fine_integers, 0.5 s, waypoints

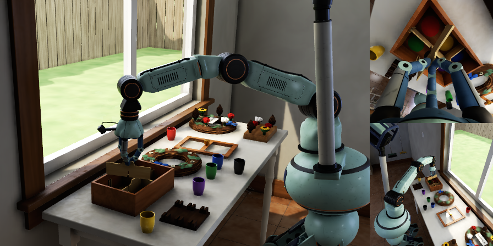R 503 445 144, 1 1 -100, 19 -98 0, 0, tips 0 -9 146, 5 4 145, -5 4 146. Base. Camera -218 1627 716, 39 -87 -30, -91 -42 4
50305,44545,14434,-31228,-2928,-118,0,0,-897,14570,493,448,14485,-462,436,14560,0,0,0

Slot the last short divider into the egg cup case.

50316,44527,12999,-31351,-1847,-420,4400,0,2227,12138,-2937,-1678,10813,3006,-1731,10702,-10,13,0
